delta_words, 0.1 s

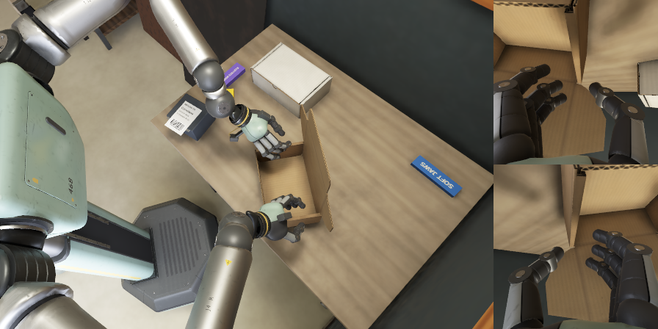R 43 848 210, 61 74 29, -28 -15 95, 40, tips 0 -27 144, 23 32 147, 0 31 146, -23 21 146. L 10 849 446, 66 74 -11, 0 14 99, 38, tips 0 29 144, 23 -43 147, 0 -27 147, -23 -20 145. Base. Camera 967, -10 91 40, 99 11 0

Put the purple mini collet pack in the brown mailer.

R left 8 up 18 near 10 tipaway 2 ccw 5 tipleft 11 open 10t500495500i500504500m500504500r500509500 L left 15 up 18 away 18 tipnear 7 cw 2 tipleft 10 open 19t500511501i500487500m500489500r500482501 B500500500
